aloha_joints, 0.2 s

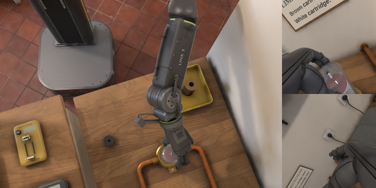R joints 85 39 -63 131 -143 70 -12, 495 12 444, 39 92 -3, 86 -38 -35, 81, tips 13 -10 103, 18 89 104, 3 90 105, -11 90 102, -24 88 86. L joints 98 67 -116 85 46 -37 85, 631 459 141, 30 -8 -95, -82 -54 -21, 53, tips 12 -5 105, 20 -71 106, 5 -70 105, -9 -36 47, -18 -35 43. Torso joints 713. Base. Camera 656 367 960, -25 1 -97, 4 100 0
[1.706, 1.161, -2.032, 1.477, 0.801, -0.649, 1.475, 0.66, 0.012, -0.005, 0.105, 0.020, -0.071, 0.106, 0.005, -0.070, 0.105, -0.009, -0.036, 0.047, -0.018, -0.035, 0.043, 1.489, 0.684, -1.098, 2.293, -2.494, 1.222, -0.209, 1.00, 0.013, -0.010, 0.103, 0.018, 0.089, 0.104, 0.003, 0.090, 0.105, -0.011, 0.090, 0.102, -0.024, 0.088, 0.086, 0.713, 0.000, 0.000, 0.000]

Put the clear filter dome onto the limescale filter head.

[1.702, 1.159, -2.031, 1.475, 0.798, -0.647, 1.479, 0.47, 0.013, -0.021, 0.104, 0.019, -0.064, 0.105, 0.005, -0.064, 0.104, -0.009, -0.036, 0.047, -0.018, -0.035, 0.043, 1.489, 0.685, -1.097, 2.294, -2.494, 1.222, -0.209, 1.00, 0.013, -0.010, 0.103, 0.018, 0.089, 0.104, 0.003, 0.090, 0.105, -0.011, 0.090, 0.102, -0.024, 0.088, 0.086, 0.713, 0.000, 0.000, 0.000]
